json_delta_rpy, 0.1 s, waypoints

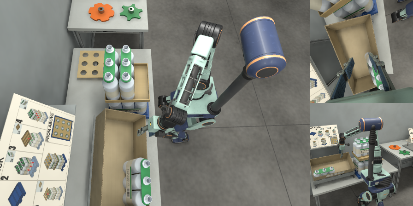R 362 310 1019, 38 0 -92, -92 0 -38, 55. Base. Camera 411 549 1941, -10 -40 -91, -99 6 9

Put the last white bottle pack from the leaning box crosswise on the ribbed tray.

{"arm": {"position": {"x": -21.1, "y": 50.7, "z": -41.6}, "rotation": {"roll": 0.1, "pitch": -3.2, "yaw": 0.4}}, "base": {"forward": -0.2, "left": -0.3, "turn_left": 0.0}}
